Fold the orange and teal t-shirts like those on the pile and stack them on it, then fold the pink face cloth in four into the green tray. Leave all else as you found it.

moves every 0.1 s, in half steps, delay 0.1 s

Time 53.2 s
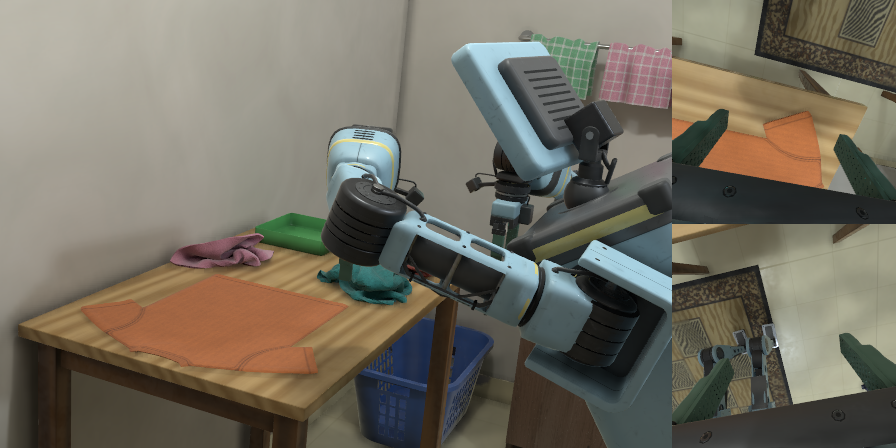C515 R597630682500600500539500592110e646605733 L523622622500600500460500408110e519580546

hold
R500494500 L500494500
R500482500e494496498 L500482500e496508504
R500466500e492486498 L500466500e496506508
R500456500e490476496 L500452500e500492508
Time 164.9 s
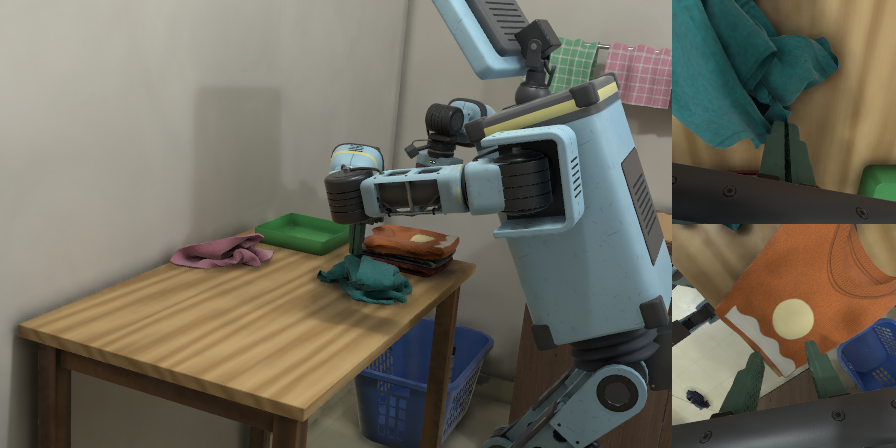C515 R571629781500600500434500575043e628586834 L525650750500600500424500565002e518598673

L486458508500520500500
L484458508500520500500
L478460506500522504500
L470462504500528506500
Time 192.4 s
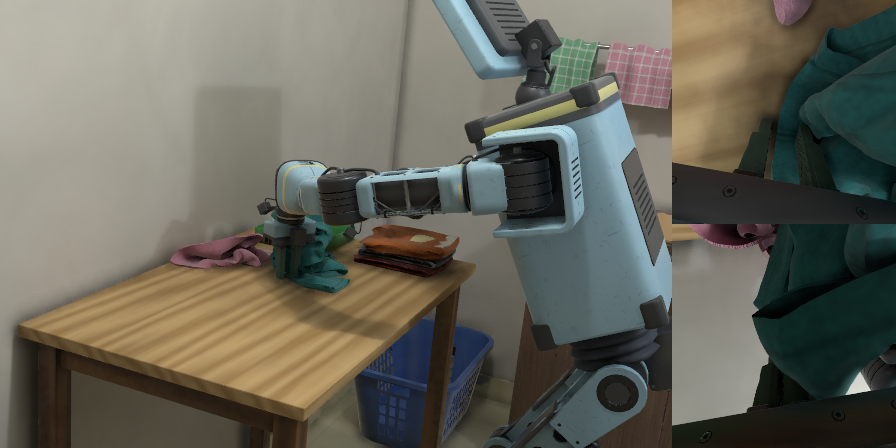C515 R485624765401500484516500401002e603615818 L488666737500600501581499558026e514600664

L504508502
L500508500498500502494
L502508500
L500508498498500500497
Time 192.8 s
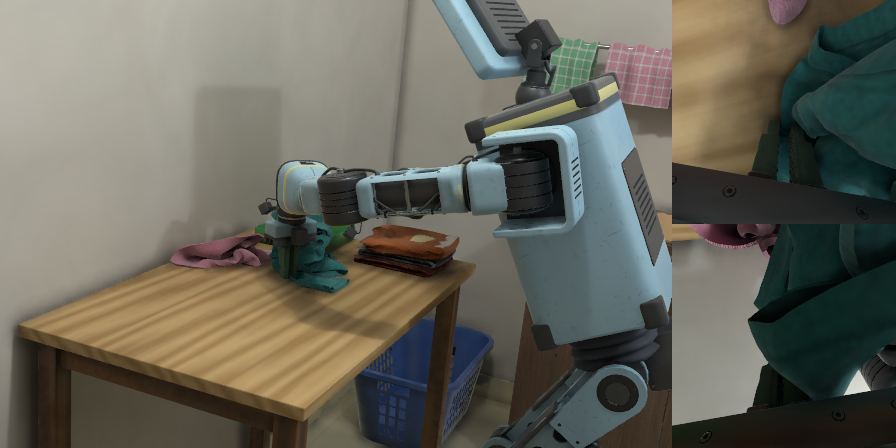C515 R485624765401500484516500401002e603615818 L488666737500600501581499558011e514600665

L502508498
L502508498498500500495
L500508498
hold
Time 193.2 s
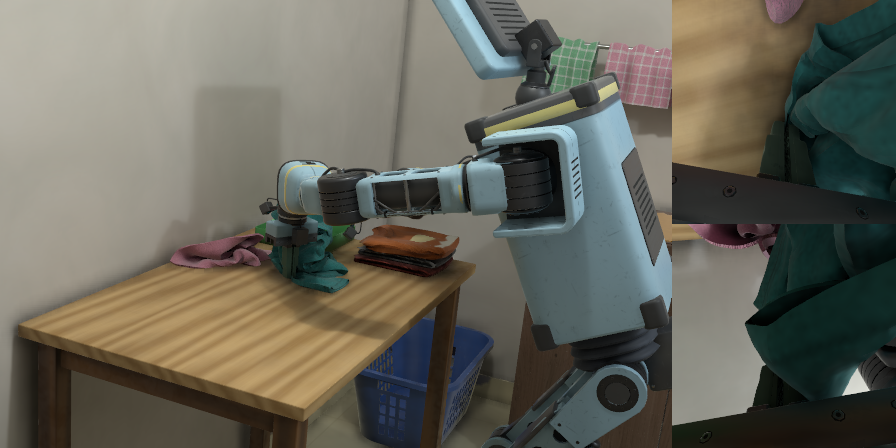C515 R485624765401500484516500401002e603615818 L489666738500600501581499558002e515600665

hold
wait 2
R504498498506492500500 L498492488498506500500
R510496494512484500500 L498476480498512500500
R512496490516480500500 L496464476500514500500
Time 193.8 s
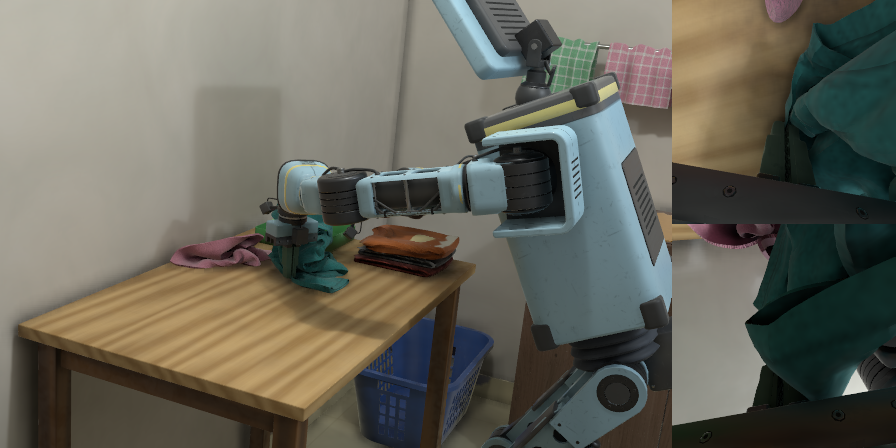C515 R485624765402501480520503402002e604613819 L489664736500600500583500555002e513599663

R512498490516480500500 L496460476500514500500
R512496492516480498500 L498462478500514500500
R512498492518480498500 L498464478500514500500
R510498492520480502500 L494470472500516500500
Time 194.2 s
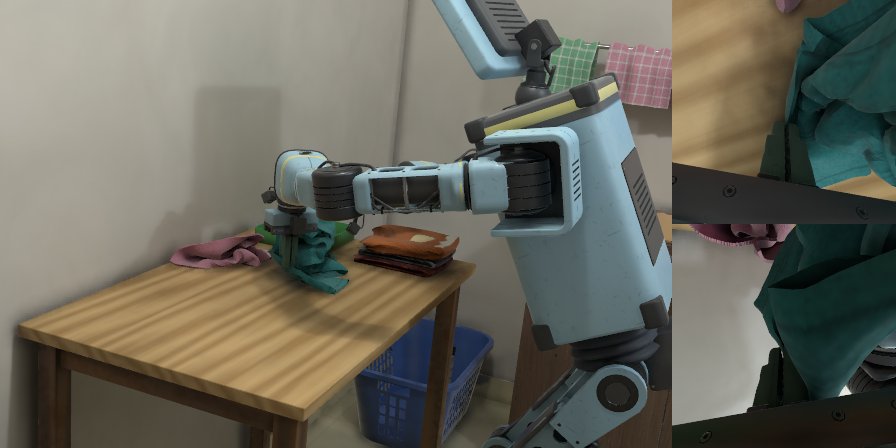C515 R488623763406504466534515407002e606608822 L488656731500600500589500546002e510595656

R510502490522478506500 L490480470500518500500
R508502490522476508500 L488484468500520500500
R508504492522476508500 L488484466500520500500
R510506492522478508500 L490484466500520500500
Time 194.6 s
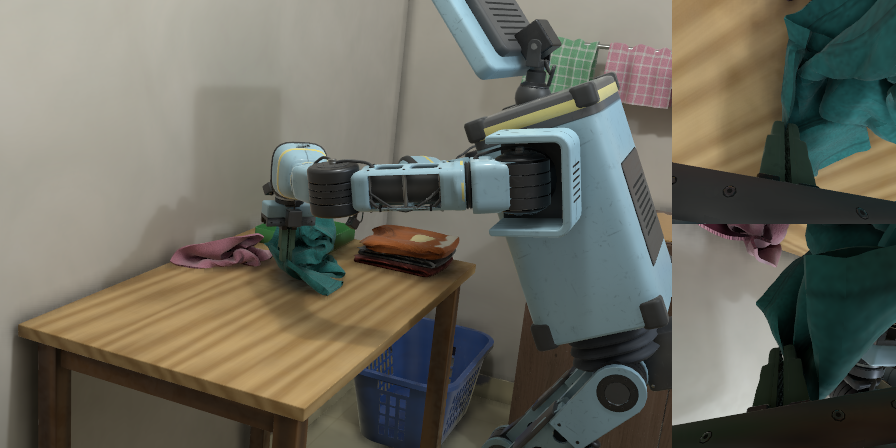C515 R490623761413507452548531418002e608611822 L486652724500600500594500533002e509592649

R510504492524478508500 L490484468500520498500
R510504492524478508500 L490484468498520498500
R510504492522478508500 L490484468498520500500
R508506494522476508500 L490484468500520500500
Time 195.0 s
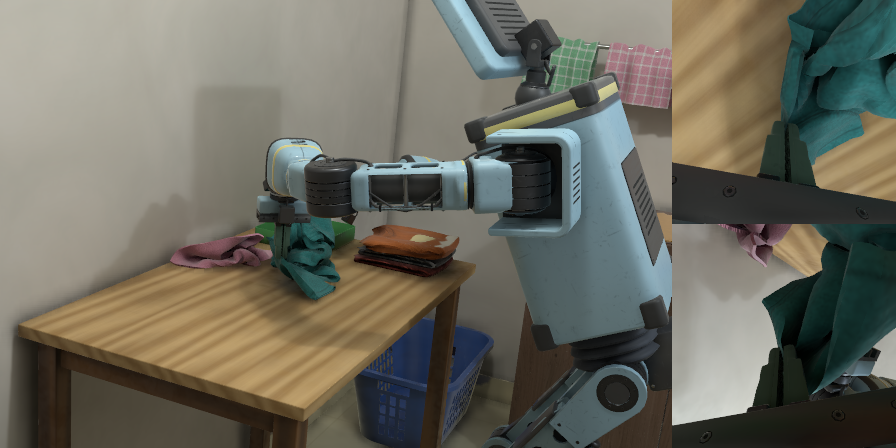C515 R492624759421511440557547433002e608614820 L484648717500600500598500519002e507590643

R508502494522476508500 L488484466500518500500
R510504494522478506500 L488484466500518500500
R510504492524478506500 L490484466500520500500
R510504492524476508500 L490484466500520500500
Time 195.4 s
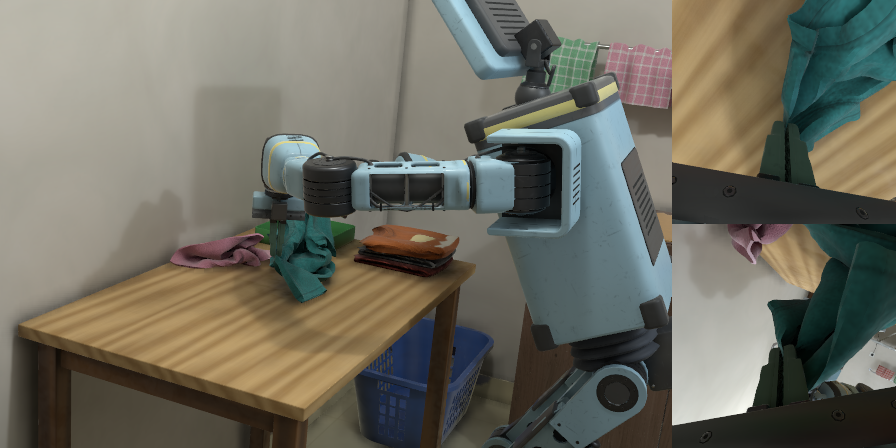C515 R494625758431518430564561453002e606614819 L481644710500600500600500505002e507588636

R508504494520478508500 L490486470500518500500
R506502498512488504500 L494490482500512500500
R502502500 L498496494
hold
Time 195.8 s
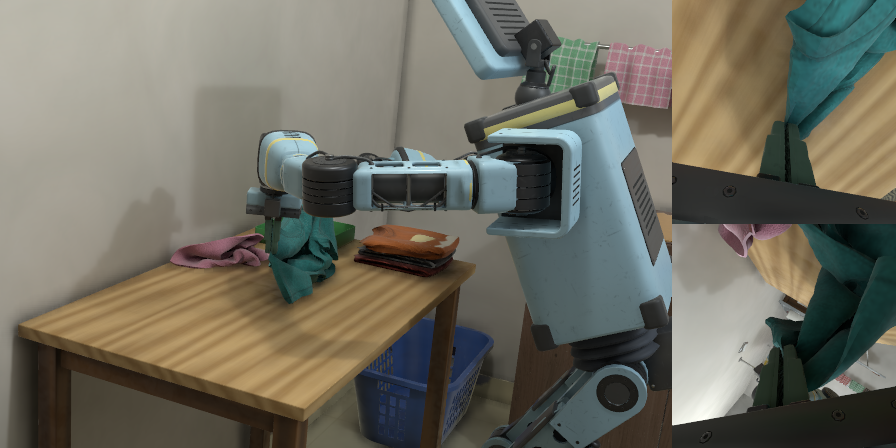C515 R495625757439524424566568469002e604613819 L480642705500600500600500494002e507587632

R500500500500500500500
hold
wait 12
B500502500
B501505500
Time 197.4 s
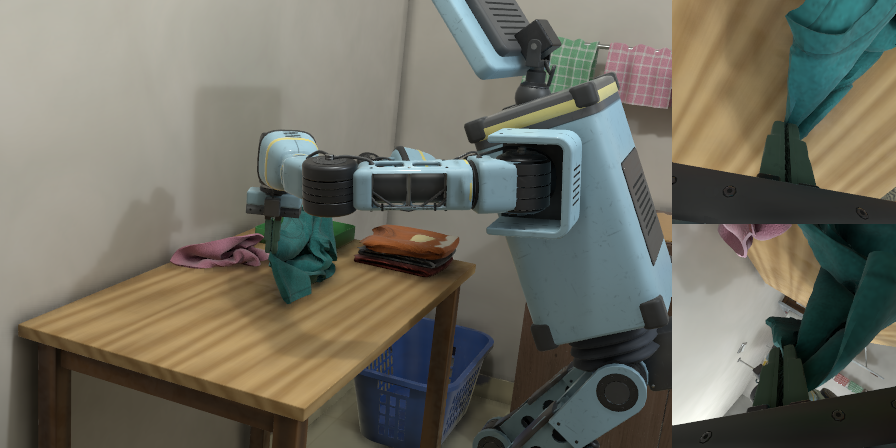C515 R496626757439524424566568469002e604613819 L480642705500600500600500494002e507587632

B502510500
B502515500
B503519500
B504522500
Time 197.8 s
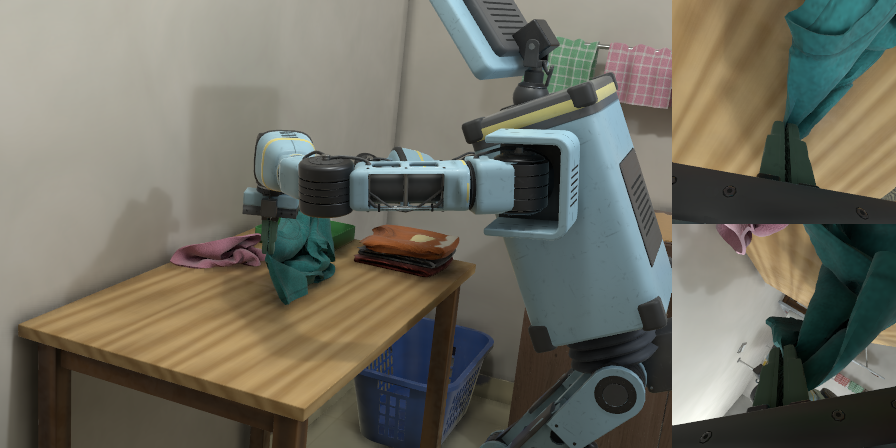C515 R493626753439524424566568469002e601613814 L477642701500600500600500494002e504587627

B504525500
B504528500
B505531499
B505534499
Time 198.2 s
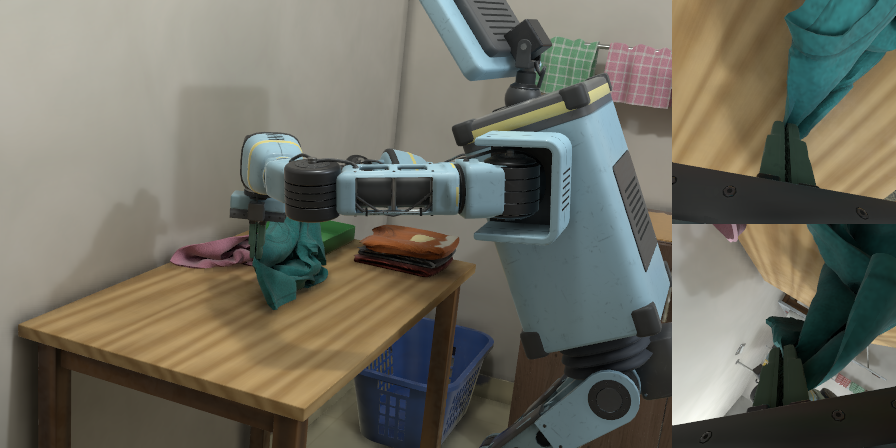C515 R487626743439524424566568469002e595613804 L471642691500600500600500494002e497587617

B506536500
B506537500
B506538500
B506538500
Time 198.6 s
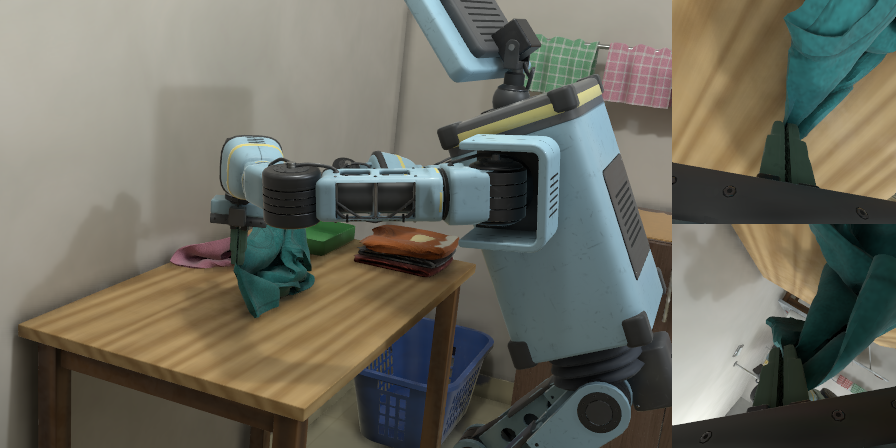C515 R478626729439524424566568469002e586613790 L462642678500600500600500494002e488587603

B506537500
B506536500
B506536500
B505534499
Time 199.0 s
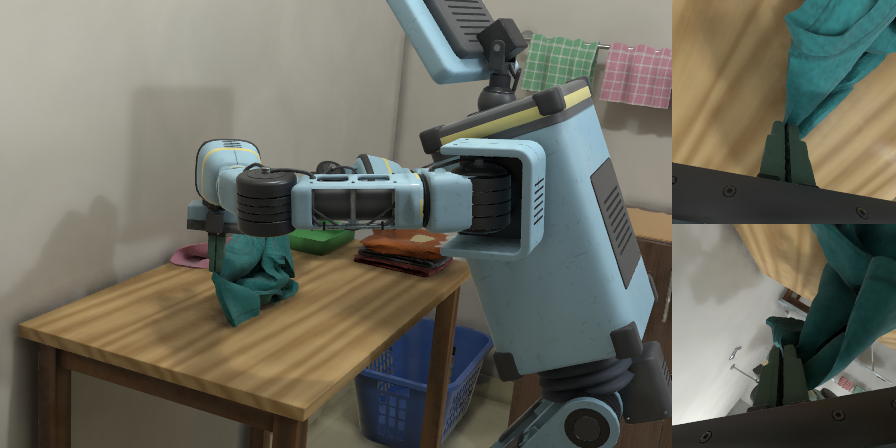C515 R469626715439524424566568469002e577613776 L453642664500600500600500494002e479587589

B505532499
B505529500
B504526500
B503522500
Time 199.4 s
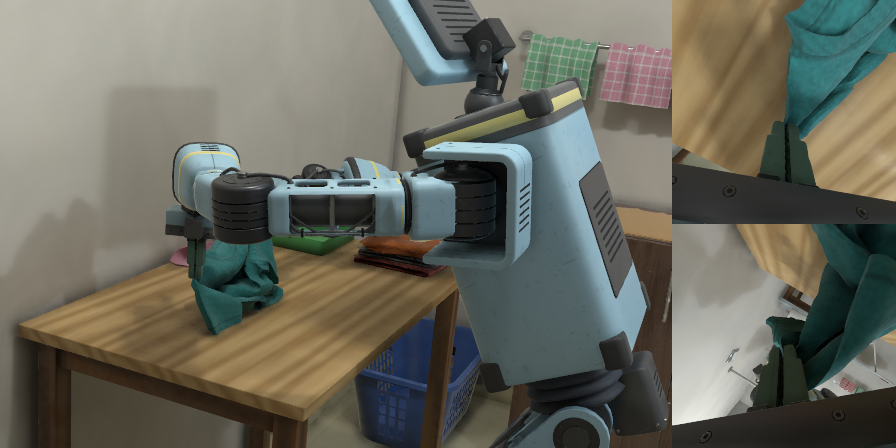C515 R462626704439524424566568469002e570613765 L446642652500600500600500493002e472587578

B503519500
B503515500
B502511500
B501507500
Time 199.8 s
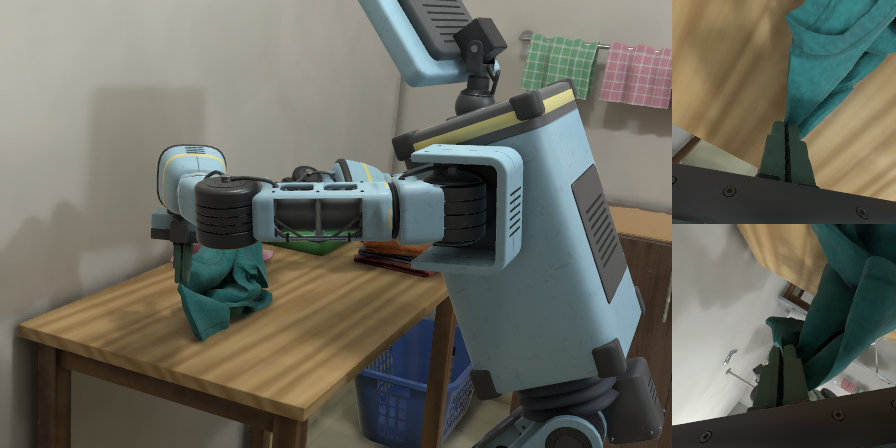C515 R458626697439524424566568469002e567613759 L442642646500600500600500493002e469587573

hold
hold
hold
hold
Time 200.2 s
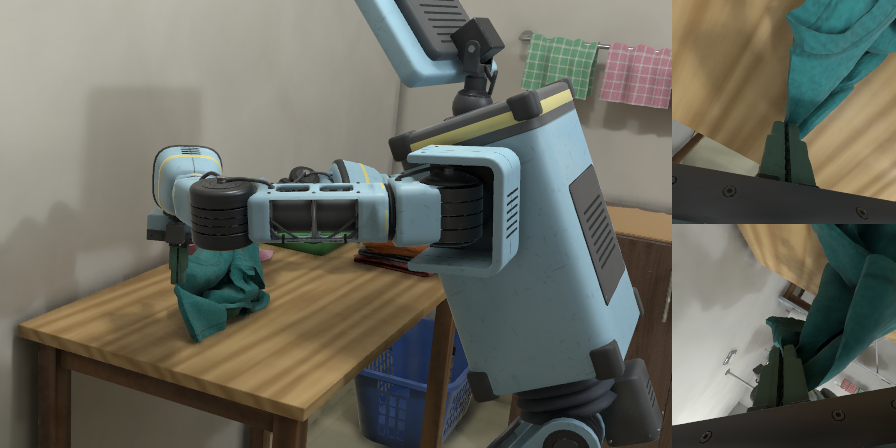C515 R457625696439524424566568469002e566613759 L441642645500600500600500493002e468587572

hold
hold
R498518506506492502500 L492512506500504500500
R494536514514486506500 L484524510500508500500
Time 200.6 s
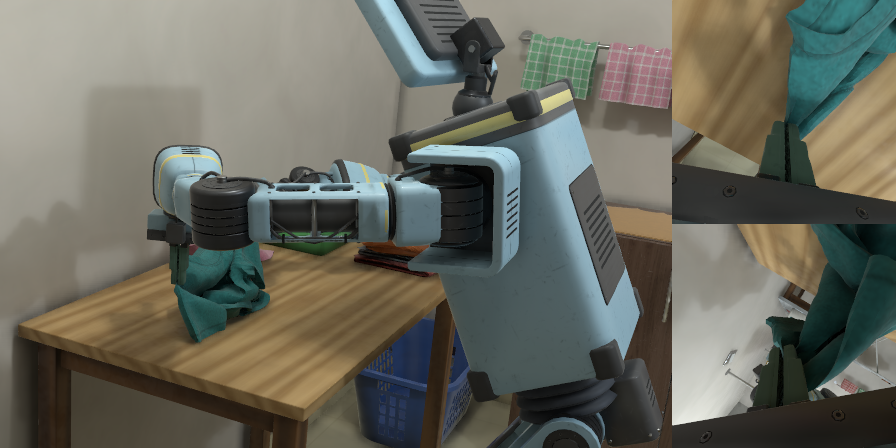C515 R457626697440524424566569469002e566614758 L441642645500600500600500493002e468588573

R492546518516484506500 L480530512500510500500
R492544518516484506500 L480528512500510500500
R494542516516482506500 L482528512500508500500
R494542516516482506500 L480528512500508500500
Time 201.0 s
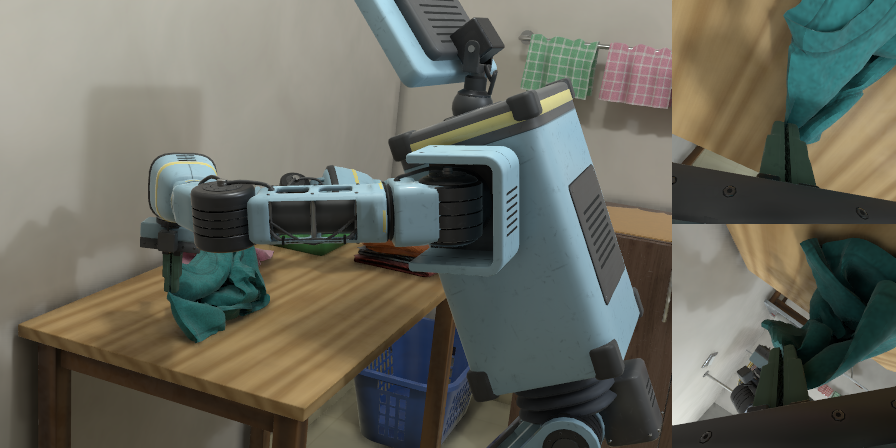C515 R456635700448530420565575486002e561616754 L437648648500600500599500486002e469590578

R492542518516484506500 L480528512500510500500
R492542518516484506500 L480528512500510500500
R492536516512486506500 L484524510500508502500
R490528514508490506500 L486518510
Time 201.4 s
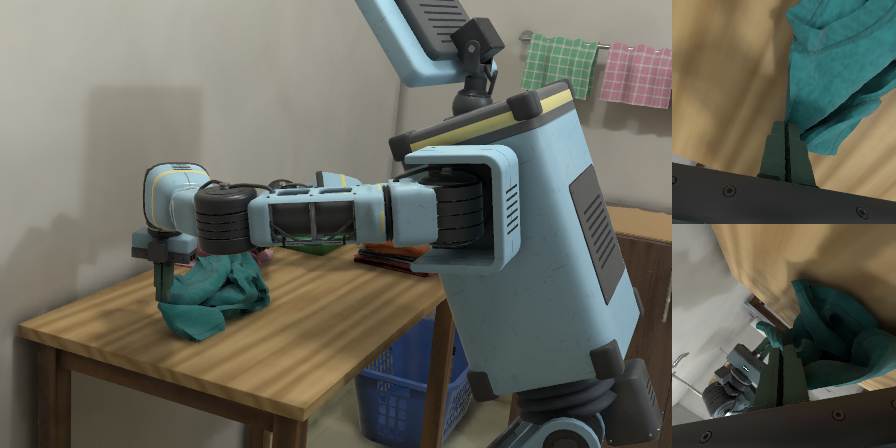C515 R454644704456537418562579503002e555617749 L433654650500600500598500480002e469593583

R490524514508492506500 L486516510500504500500
R490524516508492504500 L484516510500504500500
R490524516506492504500 L484516508500506500500
R490524514506490504500 L486516508500506500500
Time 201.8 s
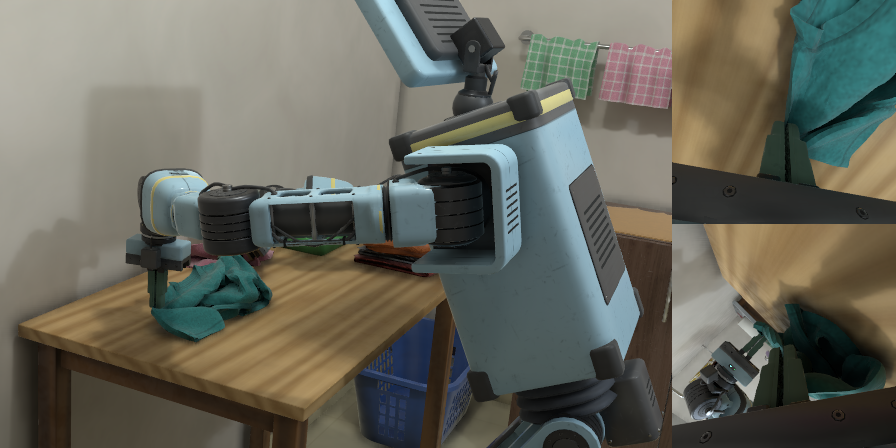C515 R452650707460540418558581511002e550617745 L429658653500600500597500477002e470594588

R490524514508490504500 L486516508500504500500
R490522514508492504500 L486516508500504502500
R494514508
hold
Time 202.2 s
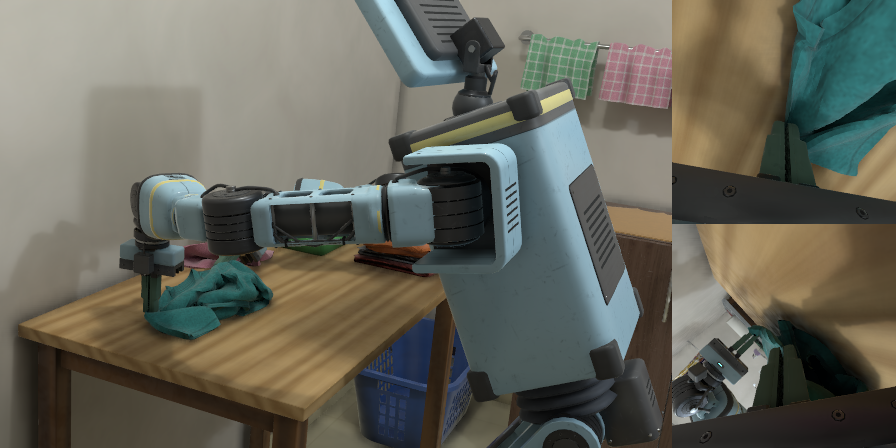C515 R449654710464543417555582518002e544615739 L427661654500600500596500473002e471596592

L500498500
R500500500500500502500
hold
hold
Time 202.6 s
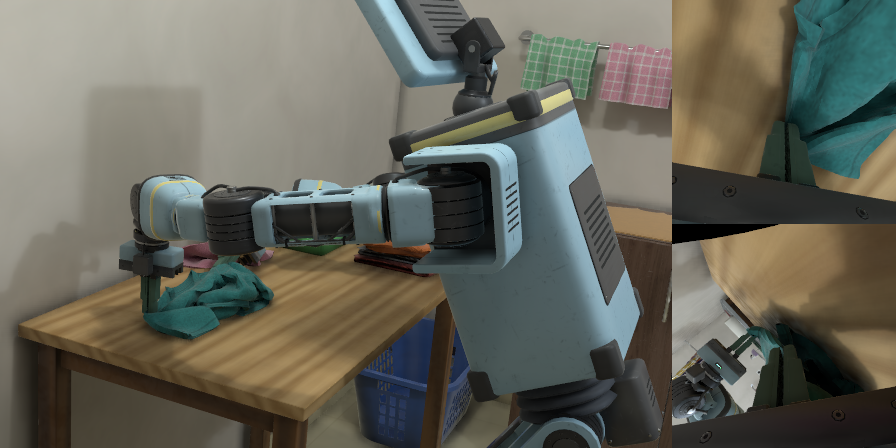C515 R449655710463542417554582518002e544615739 L427661654499600500596501473002e471596592

hold
hold
R500500502500498500510
R500502504500498500520
R498502504
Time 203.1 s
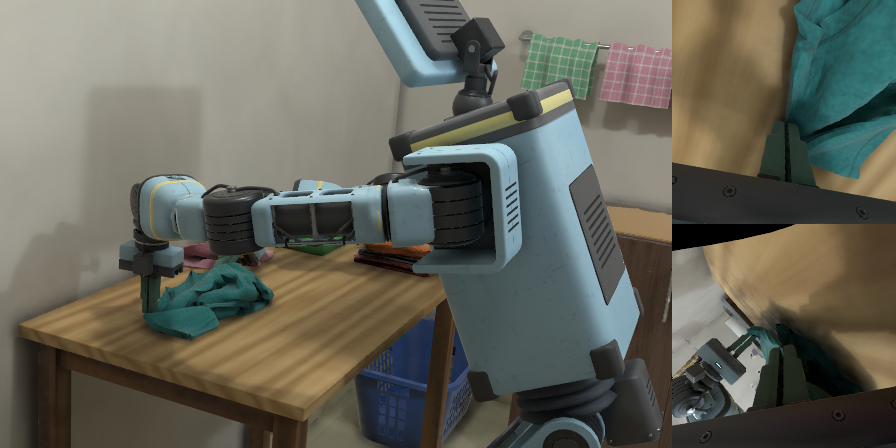C515 R449655710464542417554582519015e543615739 L427661654499600500596501473002e471596592

R500502506500502498503
R506494514498504496500
R512486524498506496500
R514482530498506494500
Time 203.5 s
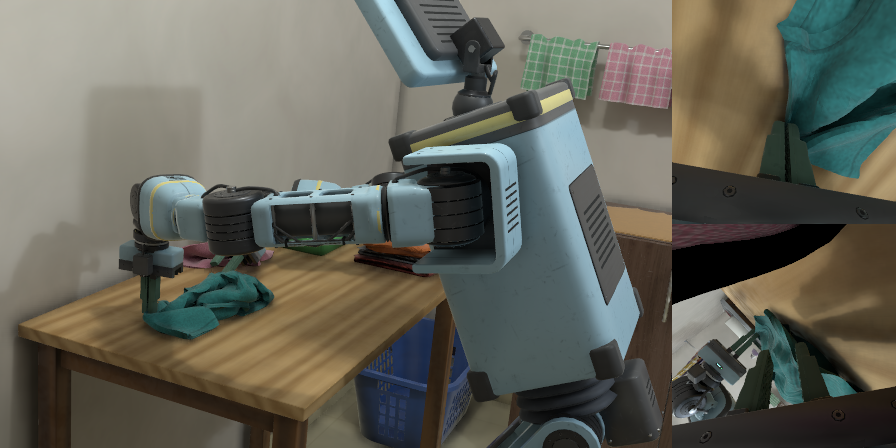C515 R450654712463542417556581517024e545615741 L426661654499600500596501473002e471596592

R514484530496506494505
R514482528496506494500
R516484528496508492500
R520480518492514490500
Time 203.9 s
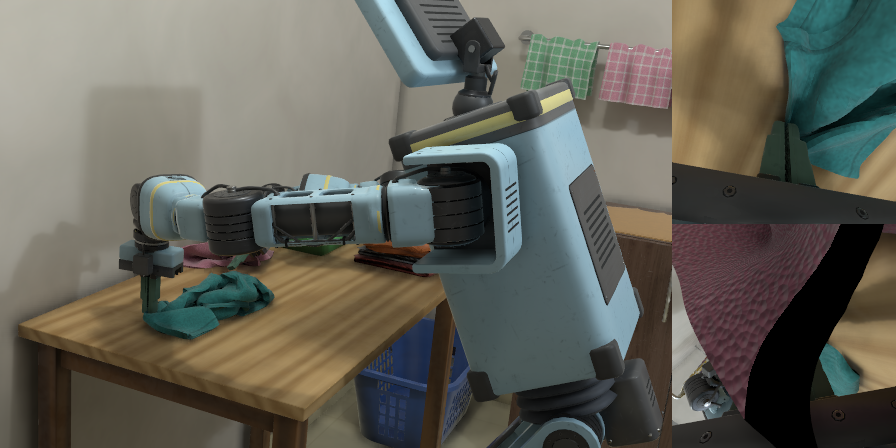C515 R453650719461542418560579512029e550614746 L426661654499600500596501473002e471596592

R524480506488522488500
R526478500486526486500
R526478498486526484503 L500500500
R526478500486526484500
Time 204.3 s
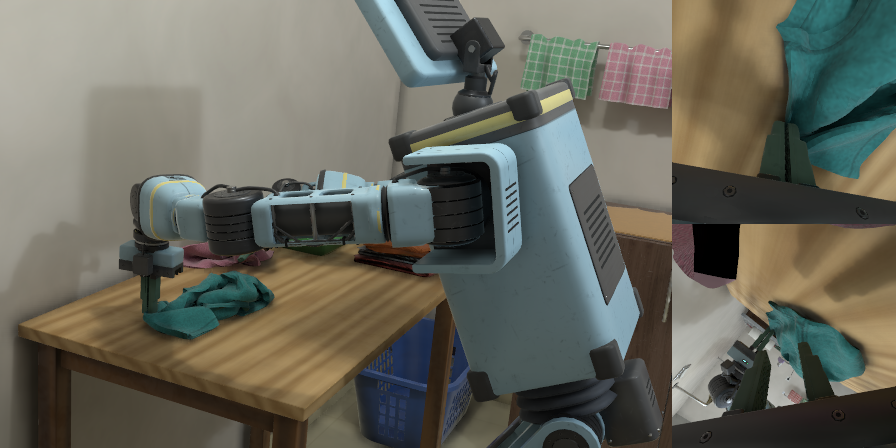C515 R458646720452539421568573495030e563616756 L427661654499600500596501473002e471596592

R526480500484526486500e558490534
R526478500484526486500e556486532
R528480500486526486500
R528480500486526486500
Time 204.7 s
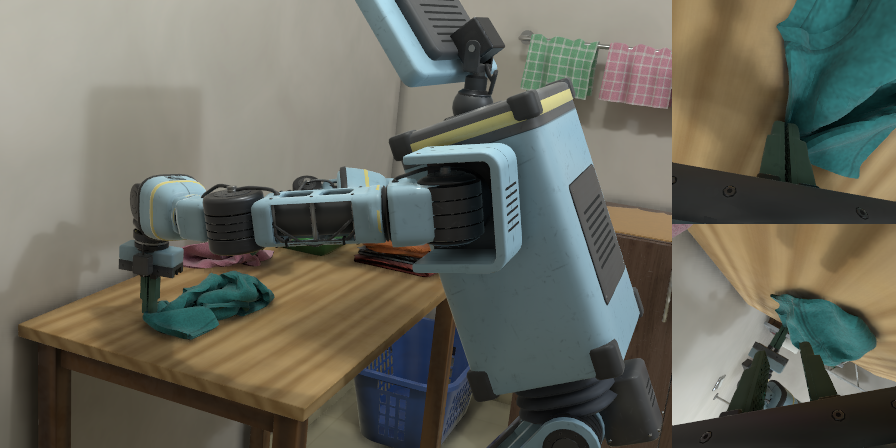C515 R464641720442537428573562473032e575613763 L427661654499600500596501473002e471596592

R528478500484526484500
R526480500484524484500
R526480502484524486500
R526480502486526486500
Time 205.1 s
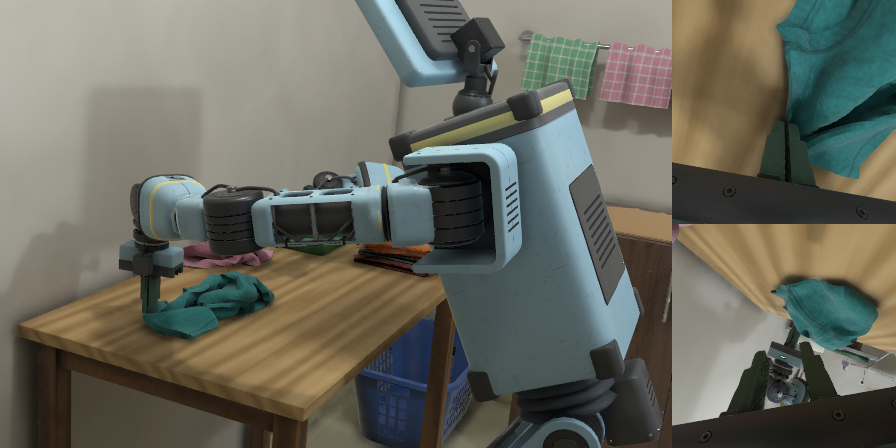C515 R470637720433537435573549452032e585608767 L427661654499600500596501473002e471596592

R526480502486524486500
R516488500492514490500
R504496500496506496500
hold
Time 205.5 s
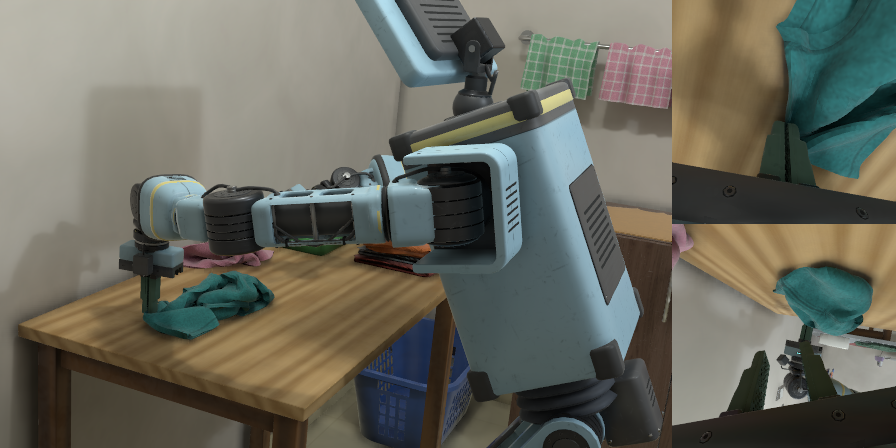C515 R475634721428538442569539439032e590603770 L427661654499600500596501473002e471596592

hold
hold
R500498498
R496494496496502500500
R490486492490504502500e494498500
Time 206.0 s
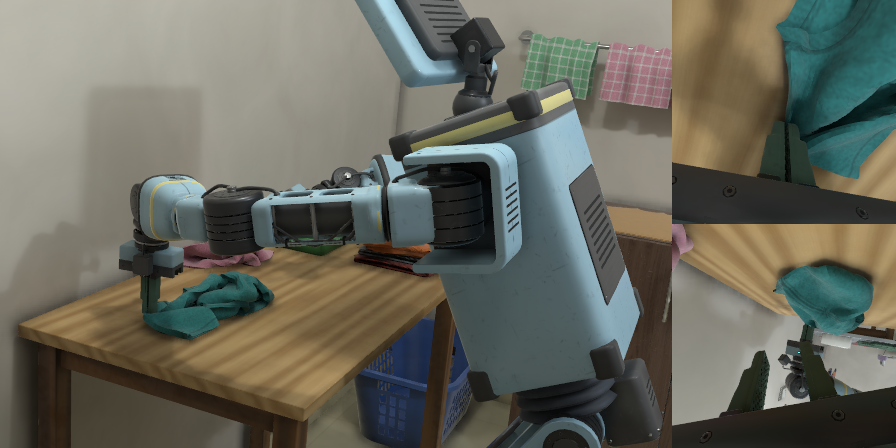C515 R474634721427537442569539438032e590603770 L427661654499600500596501473002e471596592

R484478488484506502500e490498500
R480468484478508502500e488500498
R476462482474510500500e486502496
R472456482470512500500e484502496
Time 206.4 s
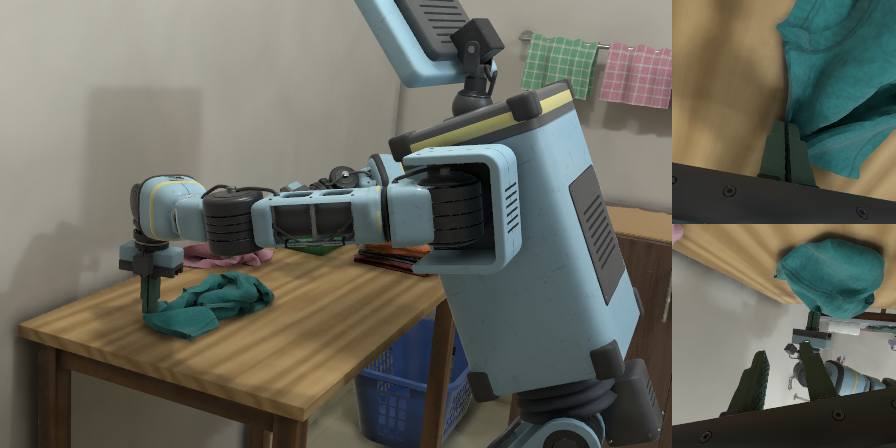C515 R471628718424529442565530430032e587603769 L426661654499600500596501473002e471595592

R468452482464514500500e480502496
R466448482458516498500e478502494
R464444484454518496500e476502494
R462444486452520494500e474504492
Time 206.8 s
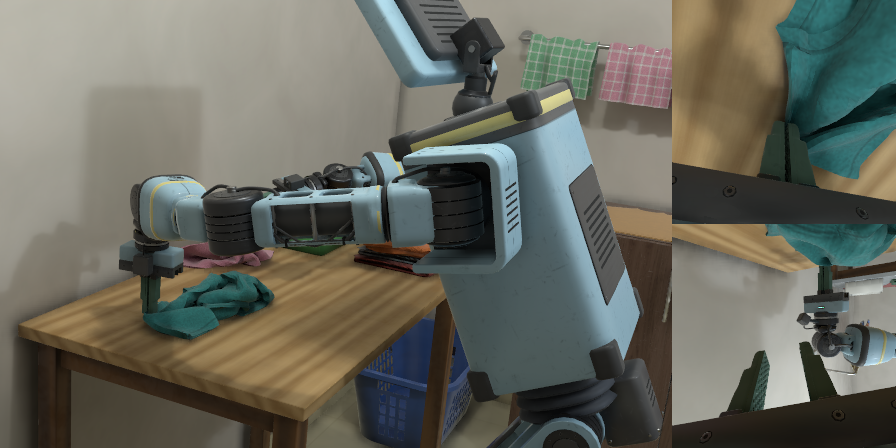C515 R464617714418514444557507418032e582603768 L426661654499600500596501473002e471595592

R462450488448520490500e472504492
R460452490446520488500
R462462492444522484500
R462466494442524480500e468500488
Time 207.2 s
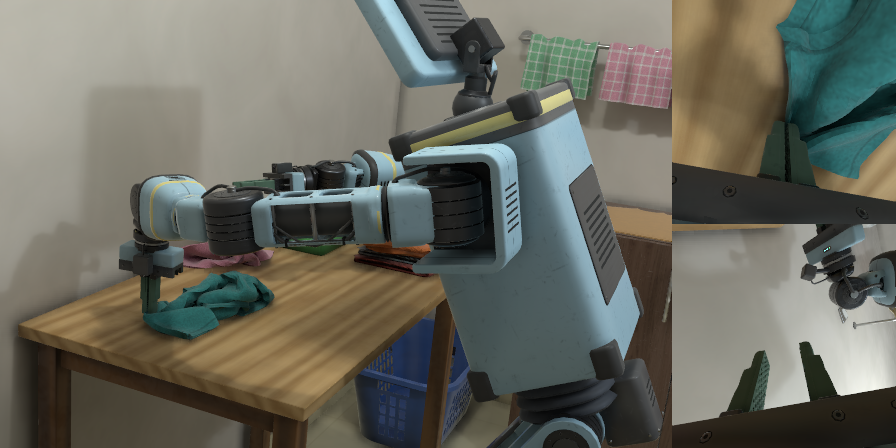C515 R455607712411501454543469415032e576603766 L427661654499600500596501473002e471596592

R464480492442522474500e466500486
R468492490442520470500e464498486
R472504486444520466500e464496486
R476514478446520462500e462496484
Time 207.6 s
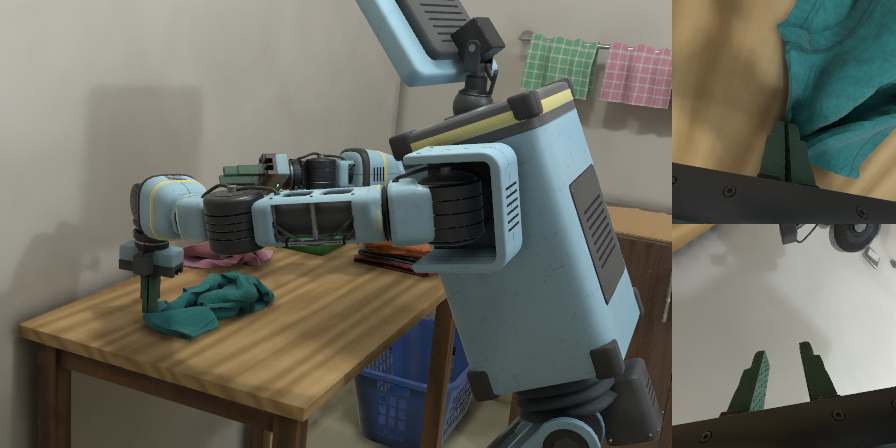C515 R448604710405504469519428433032e568603763 L427661654500600500596500473002e471596592

R484524472448520458500e462494484
R492536468450520454500e464492484
R498548478452522448500
R502558502452532442500
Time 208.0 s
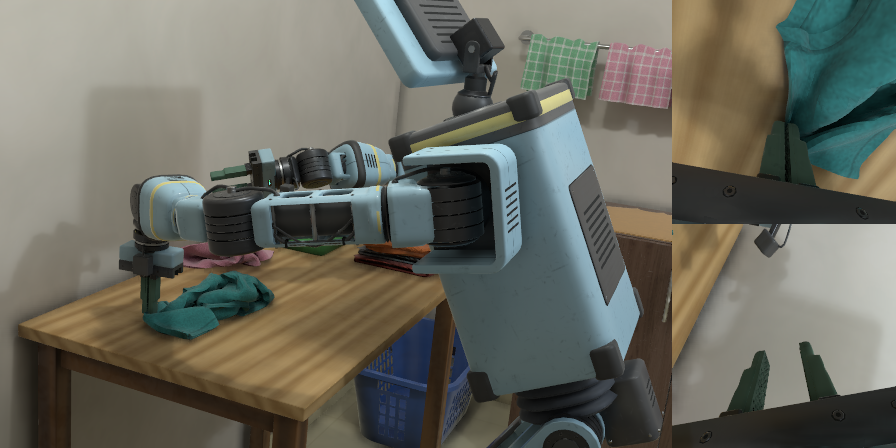C515 R445610703406526477483408465032e560601760 L427661654499600500596501473002e471596592

R510572530452544438500e476480490
R520574544456550436500e480474494
R532568544460552438500e480472494
R546560534466552440500e480474494
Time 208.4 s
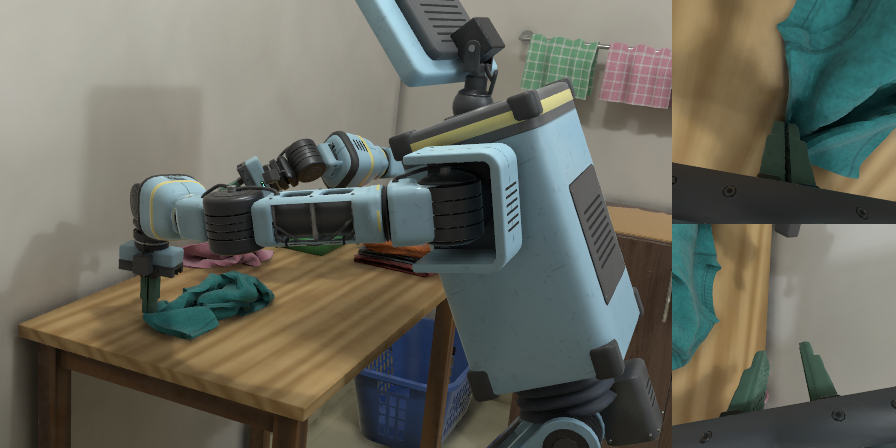C515 R448625710422561491438422509032e555596758 L427661654499600500596501473002e471596592

R554550528470552442500e482474494
R558540522476548444500e482474492
R560528514480544448500e484476492
R562518510484540454500e486478494
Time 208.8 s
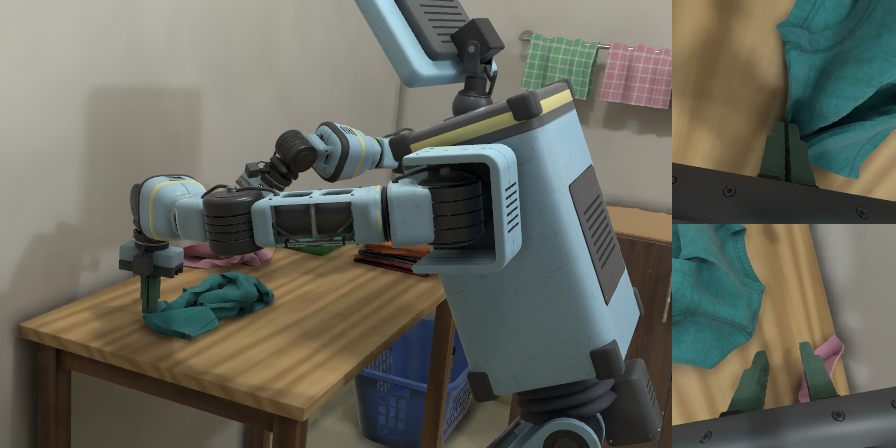C515 R460635715453588500423459549032e552591757 L426661654499600500596501473002e471595592

R560512506488536458500e488480494
R554504504490532462500e488482494
R548498502494528466500e490484494
R544498500496522470500e494486496
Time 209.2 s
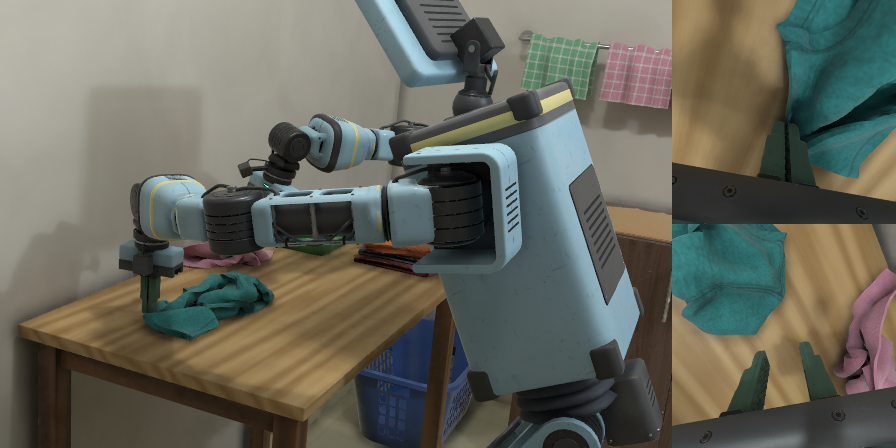C515 R473637717481598501431487571032e550587756 L427661654499600500596501473002e471596592

R534492500496518478500
R528494500498514482500
R520496500500510486500
R510498500500506492500
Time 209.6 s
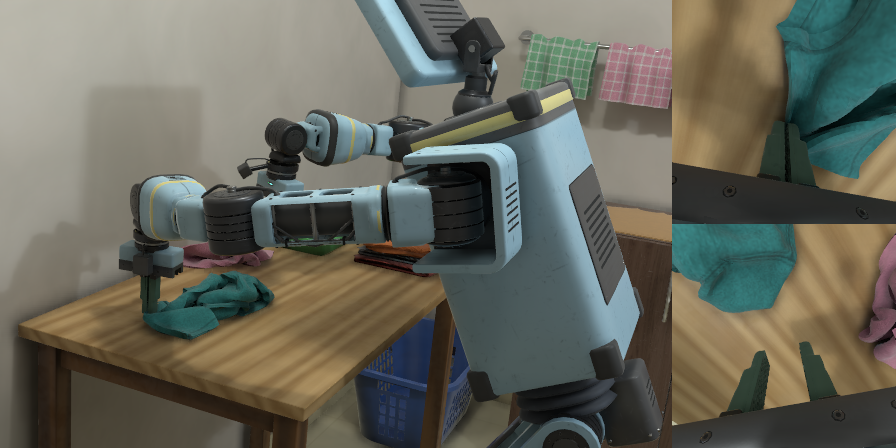C515 R480636717498600500439498580032e549586755 L427661654499600500596501473002e471596592

hold
hold
R478510494500500500500
R456520488500502500500
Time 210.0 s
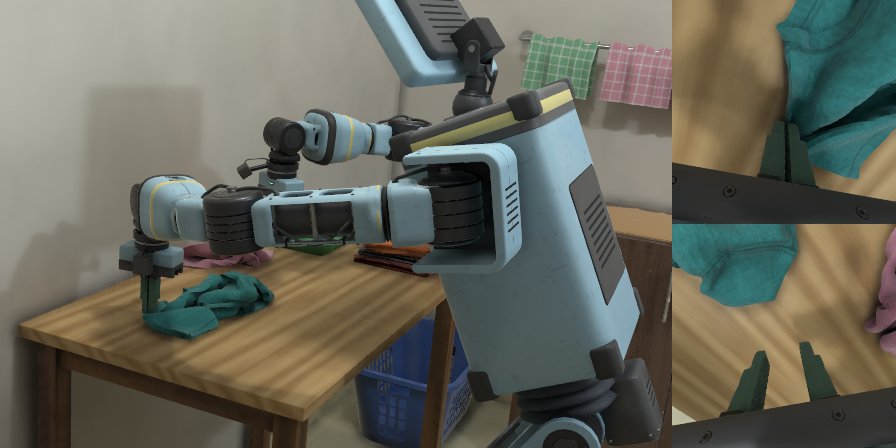C515 R480636717500600500441500581032e547586754 L427661654499600500596501473002e471596592

R448524486500504500500
R448524488500506500500
R450524488
R450522486500504500500
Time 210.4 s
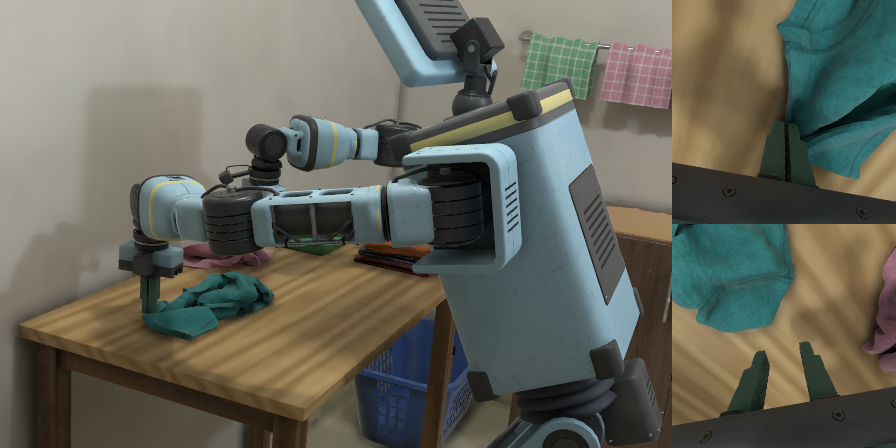C515 R469641714501600500444500583032e539588745 L426661654499600500596501473002e471596592

R450522486500504500500
R450524486500506502500
R450524488
R452522488502504500500
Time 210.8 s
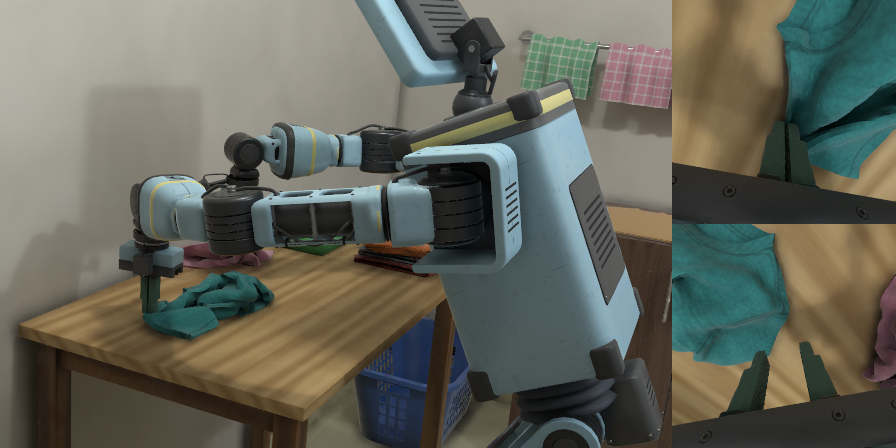C515 R458646710500600499447501585032e531590734 L426661654499600500596501473002e471596592

R470514492
hold
R500500502500500502500
hold
